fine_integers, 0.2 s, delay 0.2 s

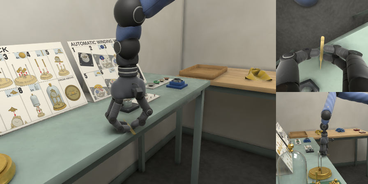R 737 21 1, 0 0 -100, 37 93 0, 7, tips 0 -17 158, 15 13 159, -15 13 159. Base. Camera 256 433 314, 70 -66 -29, -69 -72 -2
73748,2109,138,-5960,-30805,-60,698,0,-1655,15783,1517,1267,15931,-1517,1318,15911,0,0,0

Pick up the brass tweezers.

73800,2144,72,-5955,-30814,-68,2449,0,-2452,15890,1517,2298,16041,-1517,2242,16010,6,3,2
